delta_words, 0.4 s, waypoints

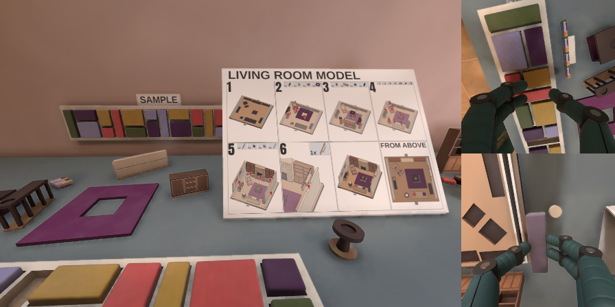R 592 126 314, 2 100 1, -100 1 1, 21, tips 0 -19 145, 12 19 146, -12 19 146. L -434 120 105, 0 100 2, 20 -2 98, 31, tips 0 24 145, 12 -23 146, -12 -24 146. Base. Camera 227, 0 33 94, 100 0 0

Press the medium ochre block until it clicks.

R left 12 down 1 near 92 tipnear 1 tipleft 1 close 15t500513495i500490496m500490497 L down 2 near 1 tipaway 0 open 1t500500500i500500500m500500500 B500500500
